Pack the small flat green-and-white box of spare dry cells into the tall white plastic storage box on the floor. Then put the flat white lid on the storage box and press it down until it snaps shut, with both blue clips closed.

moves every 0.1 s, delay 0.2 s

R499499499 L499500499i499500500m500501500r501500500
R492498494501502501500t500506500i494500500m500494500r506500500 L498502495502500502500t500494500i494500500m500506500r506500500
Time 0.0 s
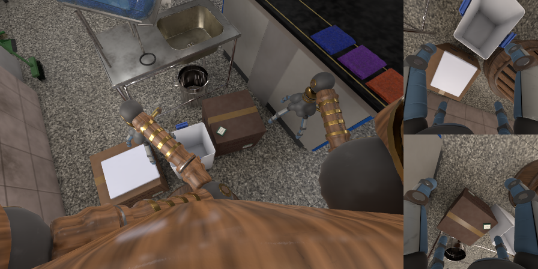C566 R616715369500600500402500482196t500390679i609500679m500609679r391500679e619652265 L435711334500600500598500519195t500610679i610500679m500390679r390500679e507645259

R481497486502505502500t500512500i489500500m500489500r511500500 L494506488505500504500t500488500i488500500m500512500r512500500
R471496479502508502500t500511500i489500500m500489500r511500500 L488511479509499507500t500489500i488500500m500512500r512500500
R464496476502509503500t500509500i489500500m500489500r511500500 L480515472512499509500t500491500i489500500m500511500r511500500
R459496475502510504500t500506500i489500500m500489500r511500500 L470516469512500508500t500494500i489500500m500511500r511500500
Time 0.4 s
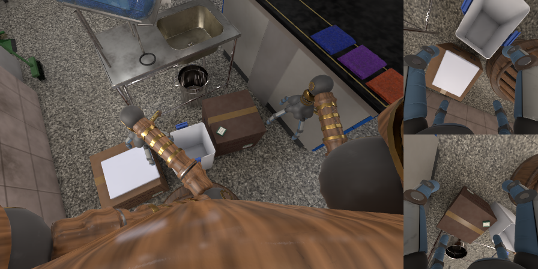C566 R610714365498600502401498487182t500399679i601500679m500601679r399500679e616654261 L433713330495600505598504519182t500601679i601500679m500399679r399500679e508645254

R455495476502511505500t500505500i489500500m500489500r511500500 L459515470511502505500t500495500i489500500m500511500r511500500
R450495480501510506500t500505500i489500500m500489500r511500500 L451511478508503501500t500494500i489500500m500511500r511500500
R448495486500509506500t500507500i490500500m500490500r510500500 L447506487505504497500t500493500i496500500m500504500r504500500e466526508
R449495493499507506500t500508500i496500500m500496500r504500500 L448499497502505495500t500492500i496500500m500504500r504500500
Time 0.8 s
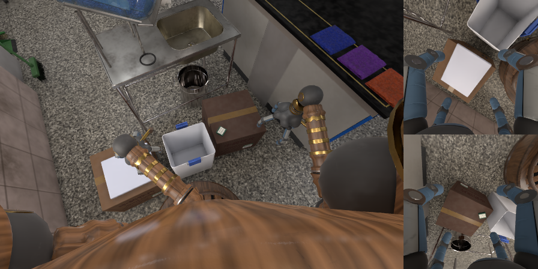C566 R592712355493599507400492503161t500408679i588500679m500588679r412500679e604661250 L418720319487597522598509519160t500592679i587500679m500413679r413500679e508647238

R452495500499505506500t500508500i497500500m500497500r503500500 L451493506499505493500t500492500i496500500m500504500r504500500
R455495505499504506500t500498500i497500500m500497500r503500500 L458488512498505493500t500501500
R459495509498502506500t500506500i483500499m500483499r517500499 L467484518497505494500t500493500i483500499m500517499r517500499
R463494512498501505500t500501500i499500500m500499500r501500500 L475483523496504494500t500499500i499500500m500501500r501500500
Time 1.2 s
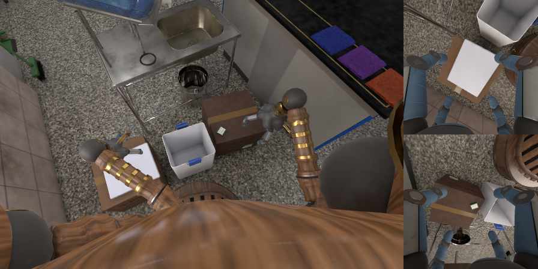C566 R570710353485599508402484513145t500417679i581500679m500581679r419500679e595665247 L396718319496597525599501512145t500583679i582500679m500418679r418500679e488660243

R466494516499501505500t500506500i496500500m500497500r503500500 L483482525496503495500i501500500m500499500r499500500
R467494521499500504500t500502500i508500500m500508500r492500500 L491482526497503497500t500499499i507500500m500493500r493500500e442512503
R470494522499499504500 L497483524497502498500t500498500
R477495518 L501488518498501498500
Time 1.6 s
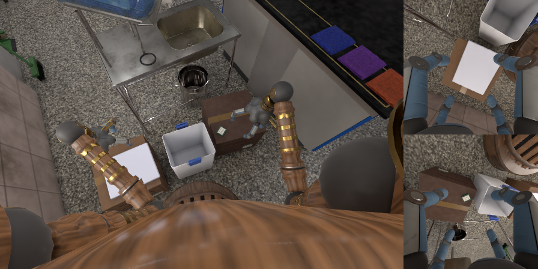C566 R555708360478597506404477516136t500419679i575500679m500575679r425500679e584669255 L388711329505598518600494507139t500582679i577500679m500423679r423500679e459670247

R485495514500499501500 L504491512499501499500
R488496512500499501500 L505492510
R488498511 L505492511500500499500
R488498511500499500500 L507492512499500499500
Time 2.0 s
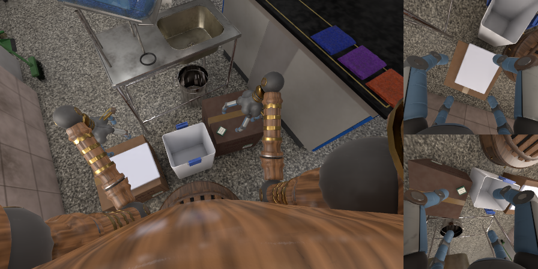C566 R545706368474596504405473514140t500420679i579500679m500579679r421500679e564673266 L388706337506599514600493505139t500579679i579500679m500421679r421500679e440673246

R490496512500499500500e460495519 L509491514498500500500e461497499
R491496513500499500500e479495518 L511490515498500500500e461495503
R493496512500499500500e496497515 L516488519498500500500
R494497510500499500500e504499512 L521486522497500501500
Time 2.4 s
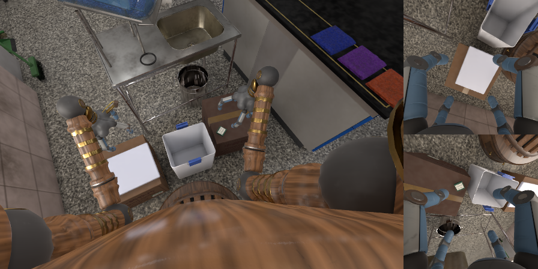C566 R540705373472596503405472513140t500421679i579500679m500579679r421500679e544672273 L392703343506599511600493505139t500579679i579500679m500421679r421500679e425672245

R495497509e506499510 L528484525497500501500e453486522
R495497509500499500500e506499510 L533484526497499501500e451481528
R495496509e507498510 L534486525497498501500e459479533
R496496508501499500500e507498509 L534487523497498501500e472481536
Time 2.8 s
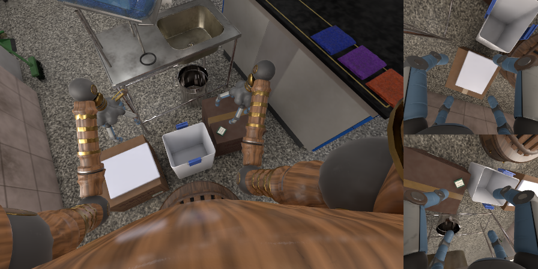C566 R537704378472596502405472512140t500421679i579500679m500579679r421500679e544671278 L402697352504600506600496506139t500579679i579500679m500421679r421500679e405668251

R497496507501498500500e508499508 L532488521498499501500e480482535
R498497505e509499508 L530489518498499501500e484482533
R498497505500499500500e509499508 L521492512e490487524
R498496504500499499500e509499508 L509497505
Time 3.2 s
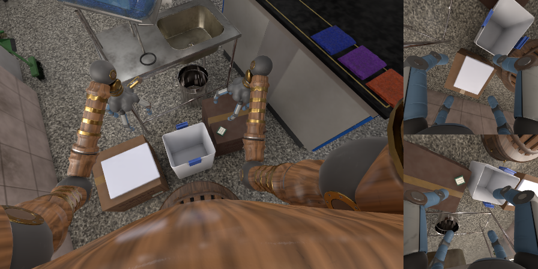C566 R536702381473596502404473509140t500421679i579500679m500579679r421500679e547670282 L416691362500600500600500509139t500579679i579500679m500421679r421500679e391659266

R499495503500498499500e510499506
R499496501e511499505
R499497500501499499500e512499504 L501499499
R500497500501499499500e512499503
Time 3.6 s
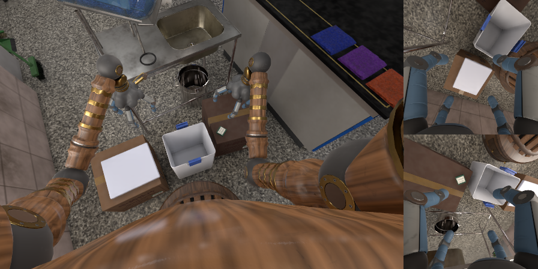C566 R535701383474597501404474507140t500421679i579500679m500579679r421500679e551670285 L419690365500600500600500510139t500579679i579500679m500421679r421500679e389656272

R500496499500499499500e512499504
R499496498500498499500e513499504
R500497497e514499502
R500497496500499499500e514499501
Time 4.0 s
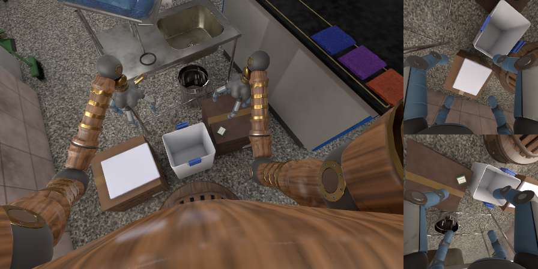C566 R535700383476597501403476506140t500421679i579500679m500579679r421500679e557670286 L420690365501600500600499510139t500579679i579500679m500421679r421500679e389656272

R500496496500499498500e515498502
R500496495500499498500e515498502
R500496494500498499500e516498501
R500497492500498499500e518499500
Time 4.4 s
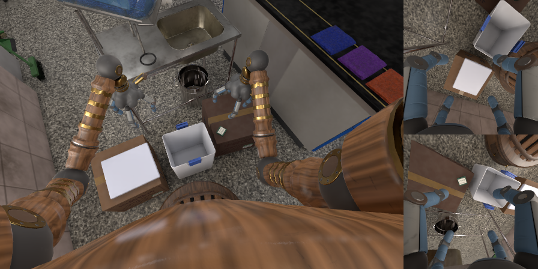C566 R535699382479598501402479504140t500421679i579500679m500579679r421500679e563669286 L420690365501600500600499510139t500579679i579500679m500421679r421500679e389656272

R501496491500498498500e520498499 L500499499
R500496490500499498500e521497500
R500496488500499498500e522497499
R500496485500498497500e524496498
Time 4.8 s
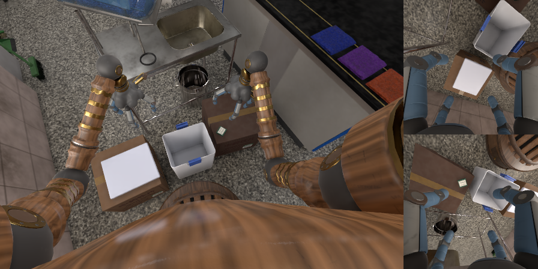C566 R535697379482598501402482501140t500421679i579500679m500579679r421500679e570669285 L419690365501600500600499510139t500579679i579500679m500421679r421500679e389656272

R499495483500497497500e527494499
R498495480500497497500e529493499
R498494476499497496500e532492499
R498493470499497496500e536489500
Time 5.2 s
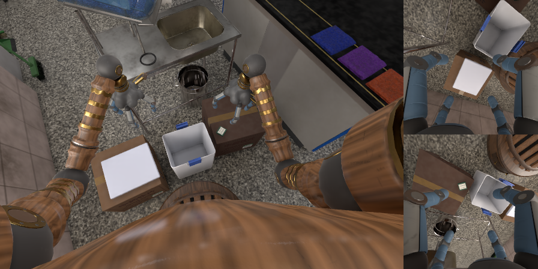C566 R535696372486599501401486499140t500421679i579500679m500579679r421500679e579667283 L419690365501600500600499510139t500579679i579500679m500421679r421500679e389656272

R496492464499497495500e541486501
R495491459499496495500e542482505
R495491460499496495500e538481508
R496492464499496495500e530482511
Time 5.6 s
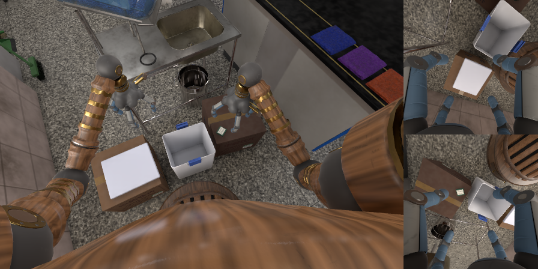C566 R533693358494600501400494495140t500421679i579500679m500579679r421500679e595663282 L419690365501600500600499510139t500579679i579500679m500421679r421500679e389656272

R497494475e518488510
R498497489e505494507
R499499498499499500500
hold
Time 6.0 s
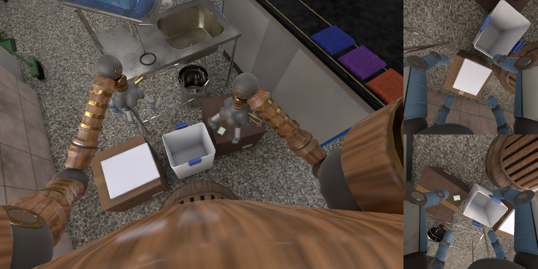C566 R532690345500600501400500491140t500421679i580500679m500579679r421500679e609656284 L419690365501600500600499510139t500579679i579500679m500421679r421500679e388656272

hold
hold
hold
R499498499 L500499498
hold
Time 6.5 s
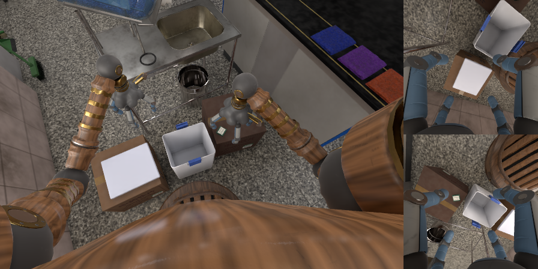C566 R532690345500600500401500490140t500421679i580500679m500579679r421500679e609655285 L419690365501600500600499510139t500579679i579500679m500421679r421500679e389656272

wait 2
R500500499 L500500499
R500504499e500504503 L500503499e498502502
R500508499e500509503 L500508499e498507502
R500512499e499514503 L499513499e499512502
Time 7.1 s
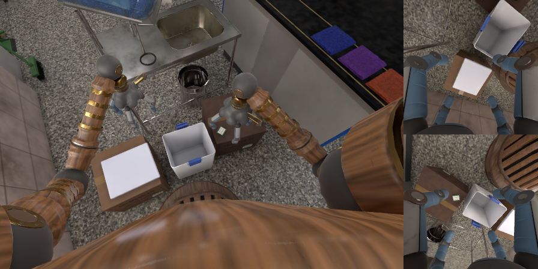C566 R532690345500600500401500490140t500421679i580500679m500579679r421500679e609656285 L419690364501600500600499510139t500579679i579500679m500421679r421500679e389656272

R500516500e498517502 L500516499e500516502
R500520500e499520501 L500519499e500519502
R500523499e499521501 L500523499e501521501
R500526499e500521500 L500527499e502522500
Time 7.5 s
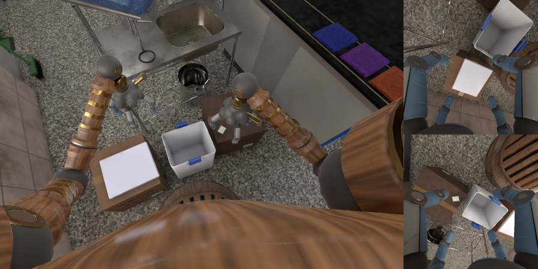C566 R532690345500600500401500490140t500421679i580500679m500579679r421500679e609655285 L419690364501600500600499510139t500579679i579500679m500421679r421500679e388656272

R500523499e500521500 L500523499e501521501
R500521499e499521501 L500520499e500520502
R500520499e499521501 L500520499e500520502
R500520499e499521501 L500521499e500520502
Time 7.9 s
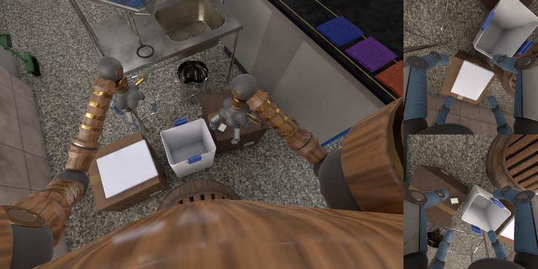C566 R532692345500600500401500490140t500421679i580500679m500579679r421500679e609655285 L419692364501600500600499510139t500579679i579500679m500421679r421500679e389656271

R500519499e499521502 L500519500e500519502
R500519499e499521502 L500519500e500519502
R500520499e499521501 L500520499e500520501
R500520499e499521501 L500520499e500520501
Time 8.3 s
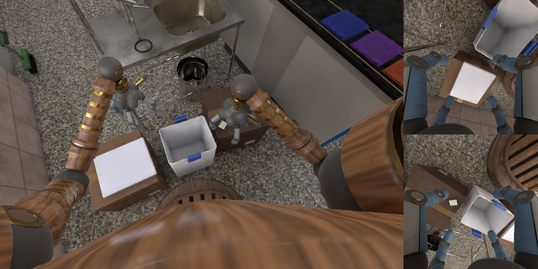C566 R532692345500600500401500490140t500421679i580500679m500579679r421500679e609655285 L419692365501600500600499510139t500579679i579500679m500421679r421500679e389656271

R500519500e498521502 L500518499e499519502
R500520500e499521502 L500519499e500520502
R500521499e499521501 L500521499e500521501
R500520499e499521501 L500520499e500520502
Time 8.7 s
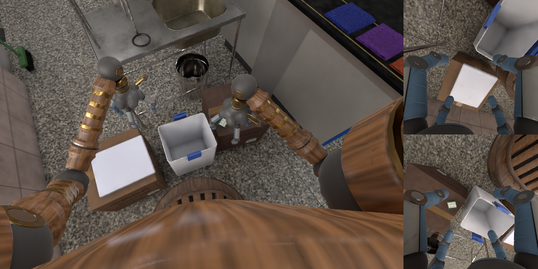C566 R532691346500600500401500490140t500421679i580500679m500579679r421500679e609655285 L419692365501600500600499510139t500579679i579500679m500421679r421500679e388656271

R500520499e499521501 L500520499e500520502
R500520499e499521501 L500520499e500520501
R500520499e499521501 L500521499e500520501
R500520500e499521501 L500520500e500520502
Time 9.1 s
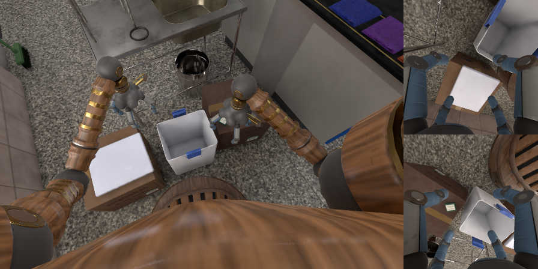C566 R532691345500600500401500490140t500421679i580500679m500579679r421500679e609655285 L419692365501600500600499510139t500579679i579500679m500421679r421500679e389656271

R500520500e499521501 L500519500e500520502
R500520499e499521501 L500520499e500520501
R500520499e499521501 L500520499e500520501
R500519499e499521501 L500519499e500520502
